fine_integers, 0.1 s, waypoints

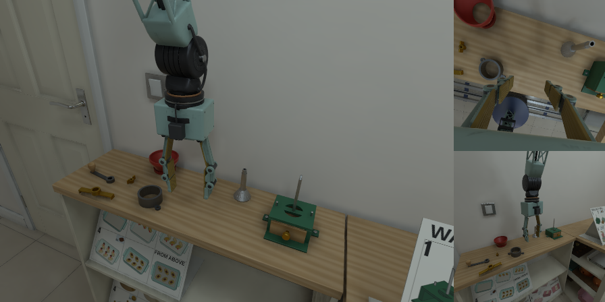R 680 -59 958, 1 -2 -100, 13 -99 2, 91. Camera 176 -356 1395, 82 31 -49, 38 -92 5
68047,-5903,95788,31130,1960,63,9145

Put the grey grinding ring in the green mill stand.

67902,96,95488,31373,1683,23,9055
